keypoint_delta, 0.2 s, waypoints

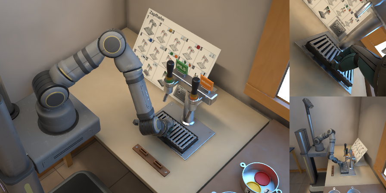R 95 1155 868, 4 100 8, 68 -8 73, 1, tips 14 32 105, 20 45 106, 6 45 104. Base. Camera 1198, 1 73 68, 100 -1 0

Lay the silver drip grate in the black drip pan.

R501500500503500503497501496t500508497i499495498m500498499 B500500500
